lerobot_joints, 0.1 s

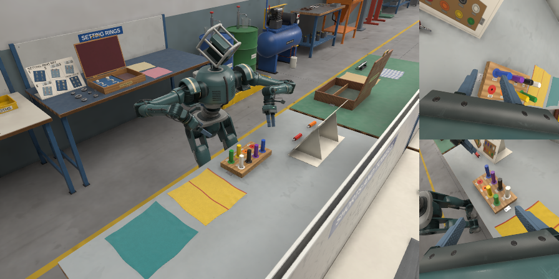R joints 75 86 -59 104 133 -83 -58, 393 -321 1099, 11 70 -70, 98 -17 -2, 110. L joints 65 54 -63 134 59 -82 97, 426 141 985, 49 -24 -84, 28 -87 41, 51. Torso joints 387. Base. Camera 1521 -1003 1889, -71 45 -54, 55 84 -3
{"right_j1.pos": 75.0, "right_j2.pos": 86.1, "right_j3.pos": -58.7, "right_j4.pos": 104.0, "right_j5.pos": 132.5, "right_j6.pos": -83.5, "right_j7.pos": -58.1, "right_grip.pos": 100, "left_j1.pos": 65.3, "left_j2.pos": 53.6, "left_j3.pos": -63.5, "left_j4.pos": 133.8, "left_j5.pos": 58.6, "left_j6.pos": -82.5, "left_j7.pos": 97.1, "left_grip.pos": 46, "t1.pos": 386.7, "forward.pos": 0.0, "left.pos": 0.0, "turn_left.pos": 0.0}

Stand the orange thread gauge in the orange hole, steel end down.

{"right_j1.pos": 75.0, "right_j2.pos": 86.1, "right_j3.pos": -58.7, "right_j4.pos": 104.0, "right_j5.pos": 132.5, "right_j6.pos": -83.5, "right_j7.pos": -58.0, "right_grip.pos": 100, "left_j1.pos": 63.4, "left_j2.pos": 59.9, "left_j3.pos": -59.8, "left_j4.pos": 130.6, "left_j5.pos": 66.6, "left_j6.pos": -79.1, "left_j7.pos": 96.0, "left_grip.pos": 46, "t1.pos": 386.7, "forward.pos": 0.0, "left.pos": 0.1, "turn_left.pos": 0.0}
